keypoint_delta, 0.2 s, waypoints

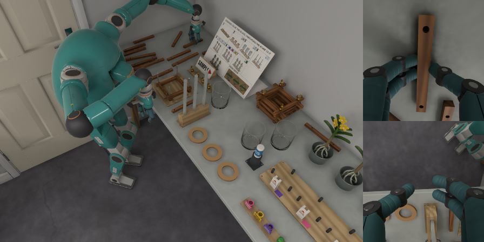R -145 973 815, -1 100 -1, -53 0 85, 25, tips 0 -22 146, 12 21 147, -12 20 146. L 101 1161 1654, -1 100 1, 57 1 -82, 12, tips 0 15 145, 12 -14 146, -12 -14 146. Base. Camera 1178, 1 78 63, 100 -1 0

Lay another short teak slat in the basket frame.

R499501501501499503506500496t500501500i500500500m500500500 L500494500494500509506500491t500475487i500520491m500520491 B500500500
